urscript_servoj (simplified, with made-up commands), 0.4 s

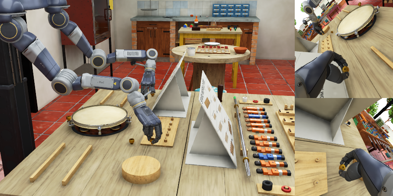R joints -19 41 32 52 -41 -57 36, 656 -225 57, 0 0 -100, 82 -57 0, 15, tips 15 32 124, 24 62 126, 6 62 125, -9 40 58, -21 39 53. L joints 28 44 -14 44 45 -98 -106, 525 288 58, 0 1 -100, -1 100 1, 15, tips 15 -32 124, 24 -63 126, 6 -61 125, -10 -41 59, -21 -40 53. Torso joints 710. Base. Camera 873 -1410 654, -18 93 -33, 98 19 -1
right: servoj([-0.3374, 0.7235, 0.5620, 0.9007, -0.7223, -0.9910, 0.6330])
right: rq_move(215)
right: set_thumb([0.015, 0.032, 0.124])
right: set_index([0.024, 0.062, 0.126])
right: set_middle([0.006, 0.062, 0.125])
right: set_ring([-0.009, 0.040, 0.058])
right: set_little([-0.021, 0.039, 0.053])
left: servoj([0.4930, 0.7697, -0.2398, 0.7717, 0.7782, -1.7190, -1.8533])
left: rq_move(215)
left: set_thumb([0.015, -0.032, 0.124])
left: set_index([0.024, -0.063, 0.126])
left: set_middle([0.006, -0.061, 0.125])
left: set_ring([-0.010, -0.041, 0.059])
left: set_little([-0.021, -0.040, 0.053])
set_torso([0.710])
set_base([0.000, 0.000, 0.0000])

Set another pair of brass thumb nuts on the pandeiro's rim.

right: servoj([-0.4928, 0.5715, 0.5747, 1.2833, -0.6407, -1.2131, 0.5728])
right: rq_move(255)
right: set_thumb([0.016, 0.042, 0.122])
right: set_index([0.023, 0.056, 0.124])
right: set_middle([0.006, 0.057, 0.123])
right: set_ring([-0.010, 0.041, 0.057])
right: set_little([-0.021, 0.040, 0.052])
left: servoj([0.3939, 0.6672, -0.2210, 1.0712, 0.7927, -1.7687, -1.5806])
left: rq_move(254)
left: set_thumb([0.015, -0.041, 0.121])
left: set_index([0.023, -0.057, 0.124])
left: set_middle([0.006, -0.058, 0.123])
left: set_ring([-0.010, -0.041, 0.057])
left: set_little([-0.021, -0.042, 0.050])
set_base([0.000, 0.000, 0.0002])
